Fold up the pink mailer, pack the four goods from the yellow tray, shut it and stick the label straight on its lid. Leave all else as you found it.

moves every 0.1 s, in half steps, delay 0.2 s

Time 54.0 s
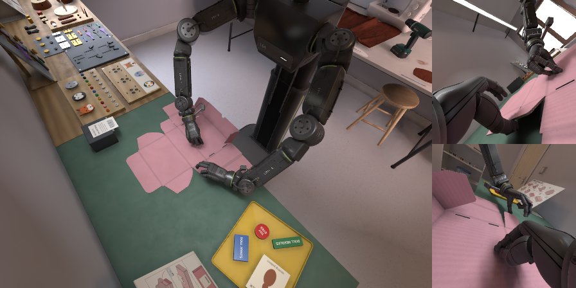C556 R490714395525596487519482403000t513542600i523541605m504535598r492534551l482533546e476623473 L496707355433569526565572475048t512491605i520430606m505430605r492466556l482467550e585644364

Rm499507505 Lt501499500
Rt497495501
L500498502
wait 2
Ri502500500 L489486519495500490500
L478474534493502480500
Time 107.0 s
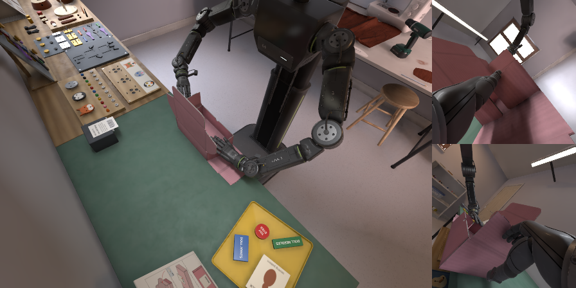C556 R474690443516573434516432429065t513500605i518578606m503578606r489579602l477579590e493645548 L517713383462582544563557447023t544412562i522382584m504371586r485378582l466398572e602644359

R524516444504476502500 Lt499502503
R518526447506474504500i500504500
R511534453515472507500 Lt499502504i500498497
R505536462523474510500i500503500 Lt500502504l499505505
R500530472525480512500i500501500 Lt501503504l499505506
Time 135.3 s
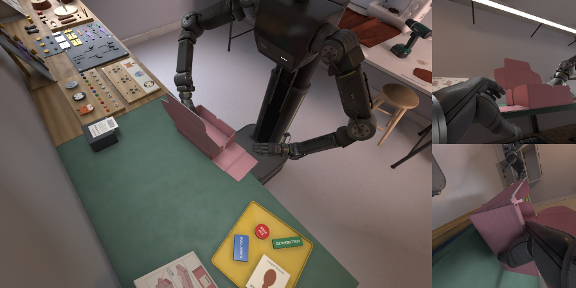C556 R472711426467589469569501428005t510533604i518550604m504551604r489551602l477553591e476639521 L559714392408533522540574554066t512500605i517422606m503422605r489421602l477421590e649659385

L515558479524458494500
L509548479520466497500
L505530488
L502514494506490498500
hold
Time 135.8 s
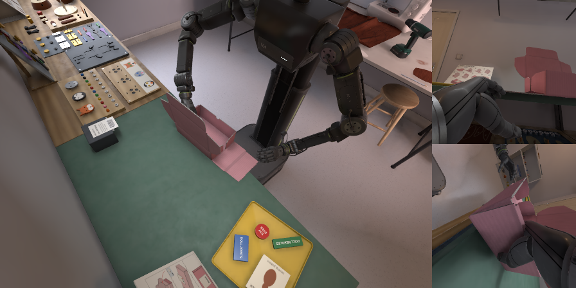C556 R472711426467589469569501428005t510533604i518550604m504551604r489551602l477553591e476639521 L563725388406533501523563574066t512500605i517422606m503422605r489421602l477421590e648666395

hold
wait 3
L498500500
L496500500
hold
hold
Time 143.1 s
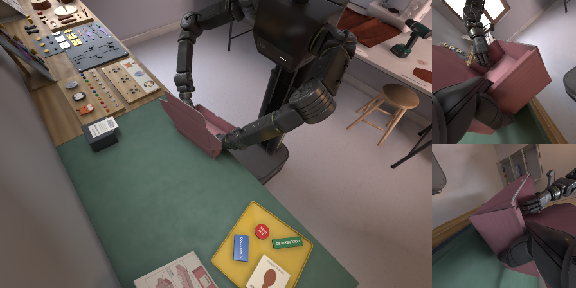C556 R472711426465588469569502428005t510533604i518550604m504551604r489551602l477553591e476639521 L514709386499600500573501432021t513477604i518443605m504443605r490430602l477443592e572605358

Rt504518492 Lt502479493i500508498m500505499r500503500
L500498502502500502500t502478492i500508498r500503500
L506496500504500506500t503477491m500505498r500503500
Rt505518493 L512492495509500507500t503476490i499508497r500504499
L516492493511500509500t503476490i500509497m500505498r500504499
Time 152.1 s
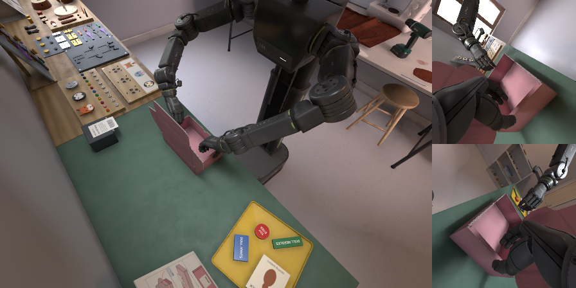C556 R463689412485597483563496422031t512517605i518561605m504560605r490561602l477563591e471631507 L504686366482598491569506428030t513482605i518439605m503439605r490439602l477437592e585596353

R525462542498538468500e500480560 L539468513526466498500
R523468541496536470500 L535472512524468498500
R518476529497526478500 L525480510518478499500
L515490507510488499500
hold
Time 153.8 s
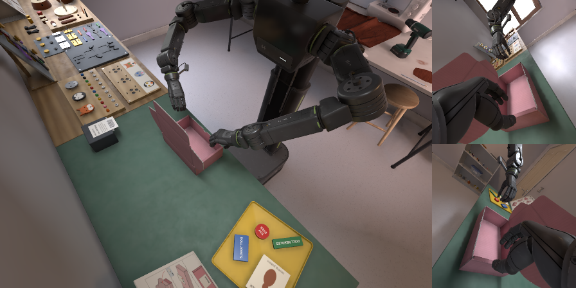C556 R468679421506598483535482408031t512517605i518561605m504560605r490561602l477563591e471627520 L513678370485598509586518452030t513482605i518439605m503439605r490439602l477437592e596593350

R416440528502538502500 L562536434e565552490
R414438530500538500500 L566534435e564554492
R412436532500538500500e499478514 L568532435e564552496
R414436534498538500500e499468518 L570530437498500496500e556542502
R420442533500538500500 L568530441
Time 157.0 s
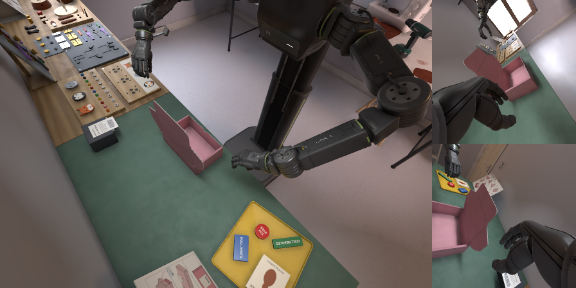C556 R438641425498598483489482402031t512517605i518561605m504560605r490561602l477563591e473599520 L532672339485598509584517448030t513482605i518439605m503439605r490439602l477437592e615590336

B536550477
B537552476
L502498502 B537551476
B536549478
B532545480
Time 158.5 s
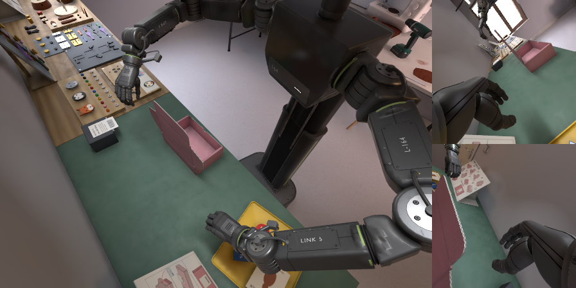C556 R433641390495598483474483405031t512517605i518561605m504560605r490561602l477563591e482599480 L513672291487598511575518436030t513482605i518439605m503439605r490439602l477437592e594590275

Lt500505500i500493500m500498500r500499500
Lt500520500i500477498m500485500r499492500l500497500
Lt498536494i500466493m500468495r499476498l498485498
Lt500539488i500462487m500462490r500465494l498473491
Lt499530486i500474488m501468488r500463487l497467482
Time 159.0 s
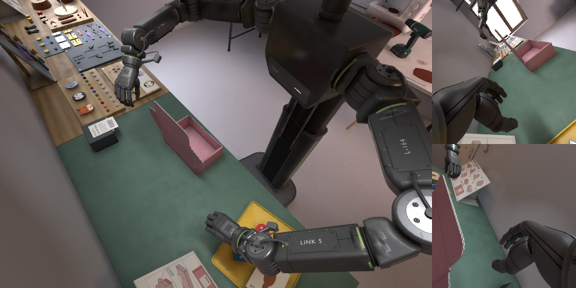C556 R433641389495598483474483405031t512517605i518561605m504560605r490561602l477563591e482599479 L512672290487598512575518436054t513494605i518424605m503430605r489434602l477435592e594590275

Lt499516488i500484490r501474488l499476484
Lt501507493i500494495m500490494r500486492l501488490
Lr500493496l500494493
L506500500t501499501i500503502m500501501r500501501l501499499
L529514478498500498500t500498501i500501501m500501501
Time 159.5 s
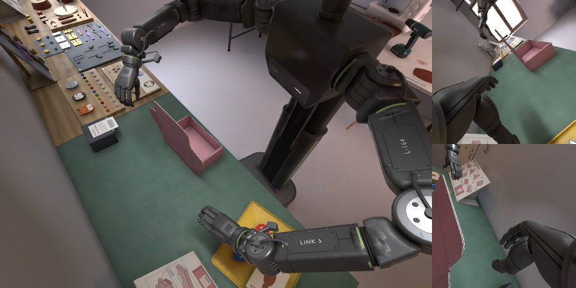C556 R433641389496599483474483405031t512517605i518561605m504560605r490561602l477563591e482599479 L512672290487598512575518436080t512531589i518390590m503390592r490390589l475398573e594590275

L557532450496498494500t500495503i500502501m500502501e536522500
L579546430495496492500t500498502i500502502m500502501
L591550422493496492500t500498502i500501501m500501501
L595550421493496492500t500501500
L597548421491496491500t500500501
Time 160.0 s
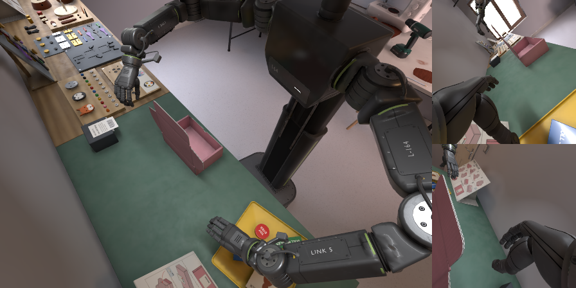C556 R433641389496598483474483405031t512517605i518561605m504560605r490561602l477563591e482598479 L523679280490599509576514437080t513527592i518393592m503393594r490393591l475398573e601594275

L597548423491496491500t500495503i500503502m500502501
L599546425491496489500t500501500i500501501m500501500
L601546427491496489500t500501499
L599542429491496489500m500499500
L575528449491498493500
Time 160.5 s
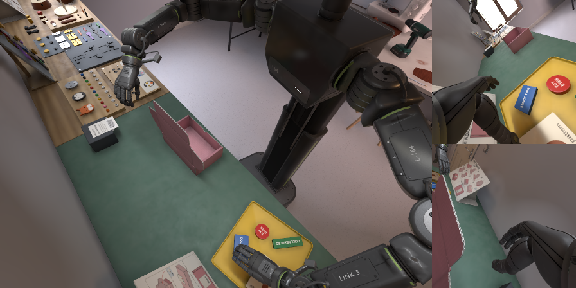C556 R433641389496598483474483405031t512517605i518561605m504560605r490561602l477563591e482598479 L544689264496600504579505439080t513527594i518394593m503394594r490393591l475398573e608598276

L540514473
hold
L504500500
hold
hold
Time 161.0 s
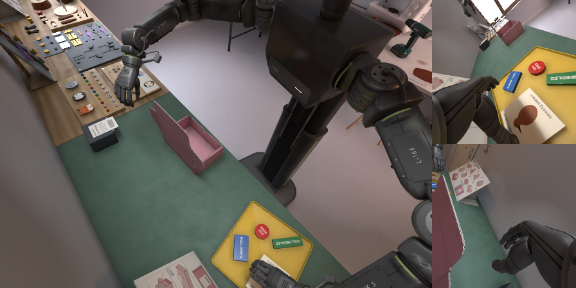C556 R433641389495599483474483405031t512517605i518561605m504560605r490561602l477563591e482598479 L553693257500600500579500439080t513527593i518394593m503393594r490393591l475398573e611599276

hold
hold
L500498504
hold
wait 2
L504526502
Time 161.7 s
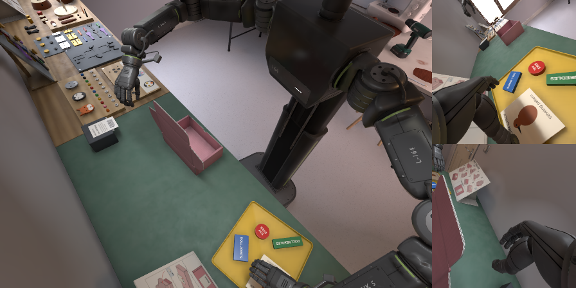C556 R433641389495599483474483405031t512517605i518561605m504560605r490561602l477563591e482598479 L553693257500600500579500439080t513527593i518394593m503393594r490393591l475398573e611599276

L506554502
L506574502
L504574502
L502564502
L502552502
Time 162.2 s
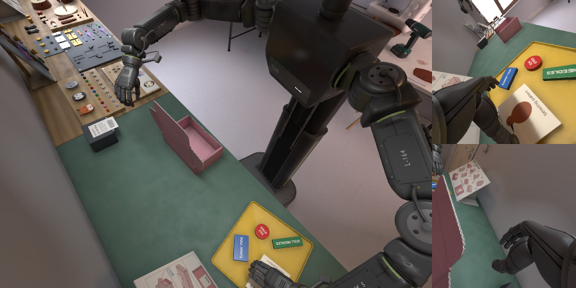C556 R433641389495599483474483405031t512517605i518561605m504560605r490561602l477563591e482598479 L554703257500600500579500439080t513527593i518394593m503393594r490393591l475398573e606606277

L502542502
L502534502
L502522502
hold
L500502502
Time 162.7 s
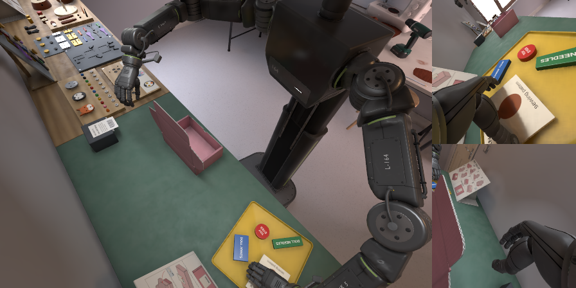C556 R433641389495599483474483405031t512517605i518561605m504560605r490561602l477563591e482598479 L554713257500600500580500439080t513527593i518394593m503393594r490393591l475398573e601614280

hold
hold
Lt500495503i500505504m500506504r500505504l501505505
Lt500491507i500511508m500512508r500511508l501510509
Lt500490507i500512508m500512508r500512508l501511509
Lt500495504i500513508m500512507r500512507l500510508
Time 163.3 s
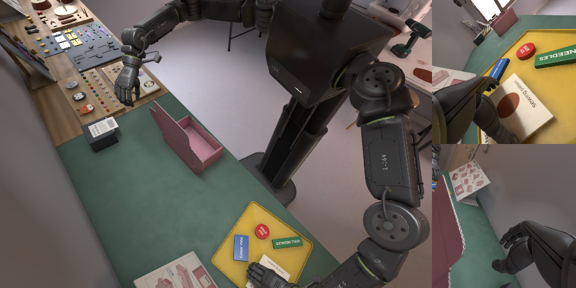C556 R433641389495599483474483405031t512517605i518561605m504560605r490561602l477563591e482598479 L554713257500600500579500439080t513523596i518399597m503398598r490397594l476402578e600614280

Lt500505496i500503501m500503501r500507504
Lt500499500i500505502m500499499r499500500l500502501
Lt500489504i500506501m500499498r499500500
Lt500483508i500506502m500502500r500503501
L502490502t500485506r501503501
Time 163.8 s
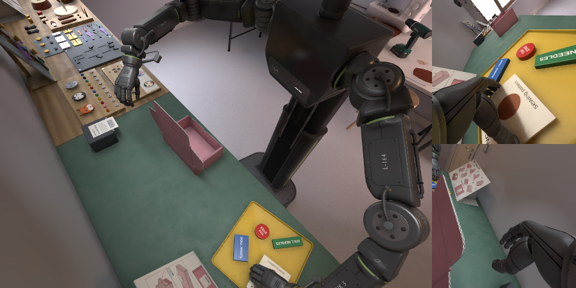C556 R433641389495599483474483405031t512517605i518561605m504560605r490561602l477563591e482598479 L554713257500600500579500439080t513523596i518406601m503404602r489406600l477413586e600614280

L500474502t500485506i500509504m500506502l499500500
L500448504i500510504
L498420504t498487504i499511504e535432480
L492422527502502502500
L476452564506504506500t498487504l500498499
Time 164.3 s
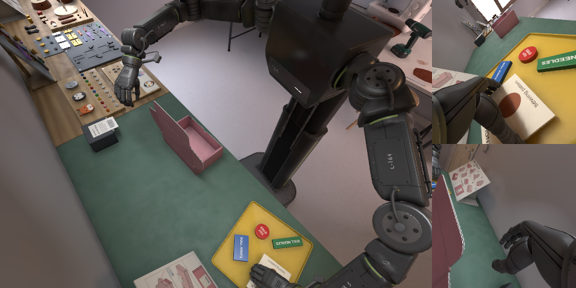C556 R433641389496599483474483405031t512517605i518561605m504560605r490561602l477563591e482598479 L554706257500600500579500439080t514519599i518404601m503406602r489405600l476415587e604608278

L461482599511504509500
L452500618513504511500
L448504626513504511500
L449502630513506511500
L451500630511506509500
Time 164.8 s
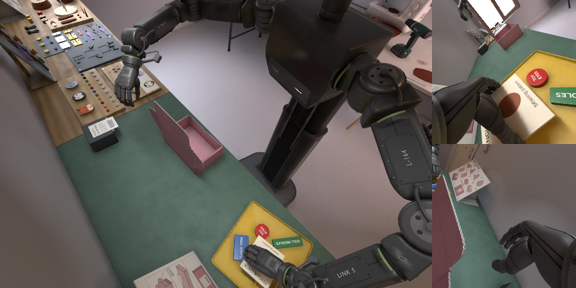C556 R433641389496599483474483405031t512517605i518561605m504560605r490561602l477563591e482599479 L546701275495600506578508437080t514519599i518404601m503405602r489405600l477413586e608603277

L453498631511504507500t497488503i500510504r500504502
L455496631509504507500
L455492631509504507500
L457488631508504505500m501507501r500507502
L457486631506504506500
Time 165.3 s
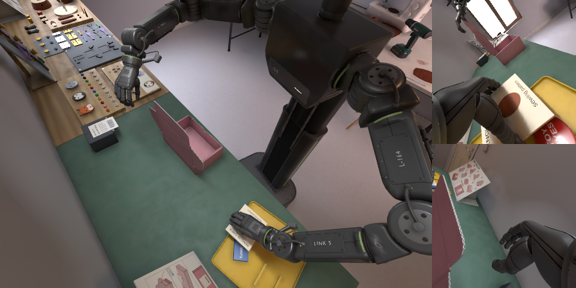C556 R433641389495599483474483405031t512517605i518561605m504560605r490561602l477563591e482599479 L536701300490599512575516436080t514518600i518403600m503405602r489405600l477413586e605605277

L459484633506506504500
L459482633506506502500
L459478633504506502500t496490503r501506502
L461476631504506500500
L459472629502506500500
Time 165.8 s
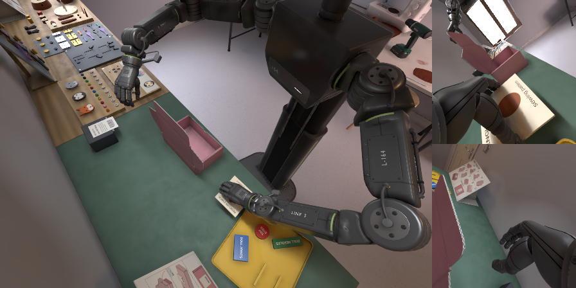C556 R433641389495599483474483405031t512517605i518561605m504560605r490561602l477563591e482599479 L525698330488598517572520434080t513518599i518403601m504405602r489405600l477413586e591608278

L454470627502506498500
L446468624500504498500
L438470620498500496500
L428470615494498494500
L419474610491498493500
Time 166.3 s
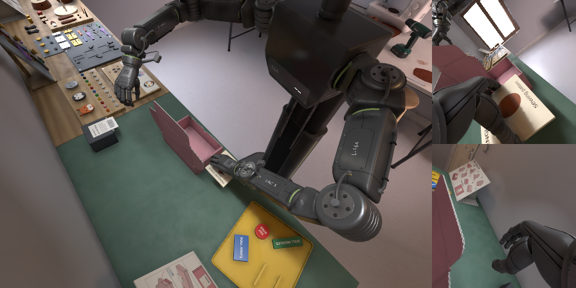C556 R433641389495599483474483405031t512517605i518561605m504560605r490561602l477563591e482599479 L515692357490598518570520432080t512519599i518404601m504405602r489405600l477413586e567606285

L415476608489496493500
L413482606487494493500
L411490606487494493500e396478625
L411502604487492493500e413492632
L406512597485490493500e429506635
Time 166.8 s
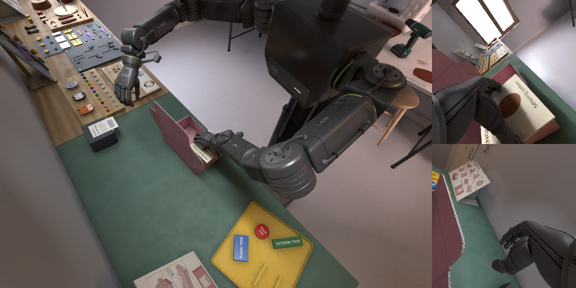C556 R433641389496598483474483405031t512517605i518561605m504560605r490561602l477563591e482599479 L496689379496599510573510433080t512519599i518404601m504405602r489405600l477413586e539599307

L397520581484488495500t499489503i499509503m500506502r500507502e441510640
L410518560488488497500e462512615
L442510534e479508574
Le494508528
hold
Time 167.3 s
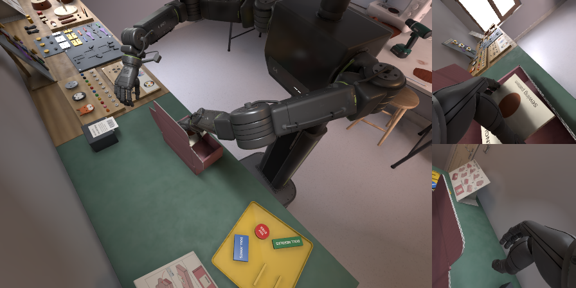C556 R433641390496598483474483405031t512517605i518561605m504560605r490561602l477563591e482598479 L477692395501600500578500438080t514518599i517404601m503405603r489406600l477413586e528599333

Lt496490502m501507501
hold
L502502500
L502528498e504534506
L500558494e514566505
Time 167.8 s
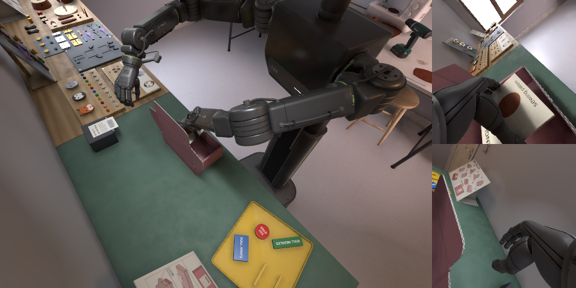C556 R433641389496598483474483405031t512517605i518561605m504560605r490561602l477563591e482599479 L476692395500600501579500438080t514518599i517404600m504405603r489406600l477413586e528600333

L501578492500498500500e522590506
L502582494e527594514
L504572498t495491503i501509504r501508503e527582516
L504558500e523566518
L504544500e519548517
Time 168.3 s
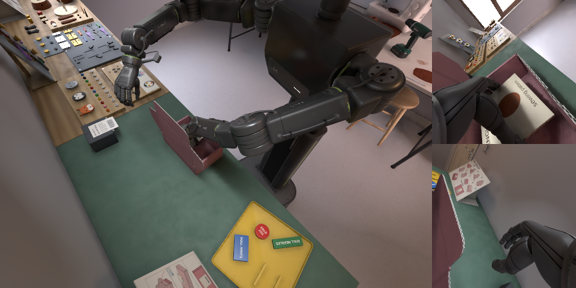C556 R433641389496598483474483405031t512517605i518561605m504560605r490561602l477563591e482598479 L476707394501600501579500439080t513518599i518404601m504405603r489406600l477413586e532616335

L504532500e513534515
L504520498e509520511
Le505510508
Lt498489503i499507502m500505501r500508503
hold
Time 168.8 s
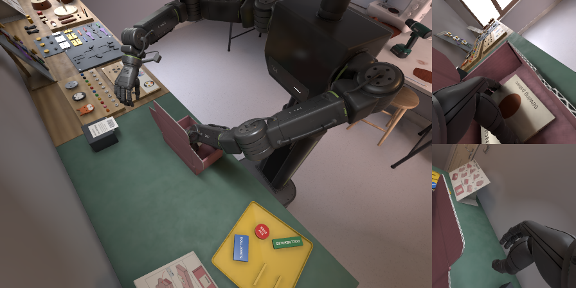C556 R433641389496598483474483405031t512517605i518561605m504560605r490561602l477563591e482598479 L476713394500600501579501439080t512520599i518404601m504406603r489406601l477413586e535623337

hold
L504500500t498490503i500508503m500507502r501511503
hold
Lt500495502i500504502m500504501r500506502
Lt499500500i500499500m500499500r500499500
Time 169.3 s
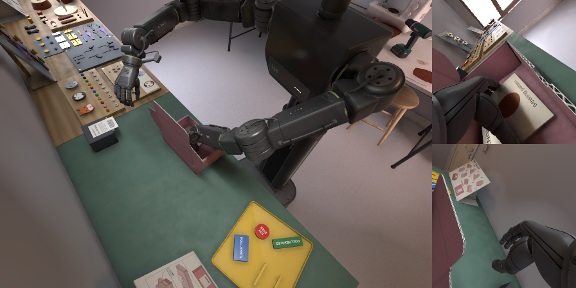C556 R433641389496598483474483405031t512517605i518561605m504560605r490561602l477563591e482598479 L476713394499600501579501439080t513519599i518404601m504405602r489406601l477413586e535623337

Lt499501499i500499499m500499499r500498499l500499500
Lt498501499i500499499m500498499r500498499l500498499
Lt499502498i500498498m500498498r500498499l500497498
Lt499502498i500497498m500497498r500497498
Lt499506496i500493495m500492494r500491493l500492494
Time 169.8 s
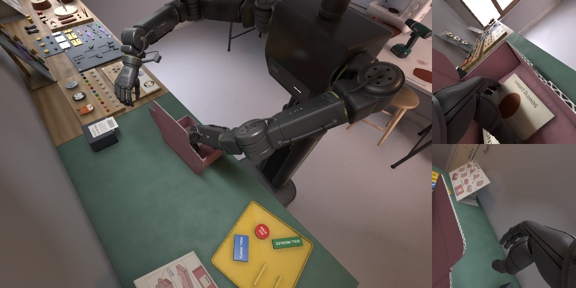C556 R433641389496598483474483405031t512517605i518561605m504560605r490561602l477563591e482598479 L476714394500600501579501439080t512521598i518402599m503403601r489403600l477412586e535623337

Lt500505497i500495496m500493496r501494494l499488491
Lt501503498r501494495
Lt501500499m500499499
L504492500r500499499l499497497
L504480500e501498486
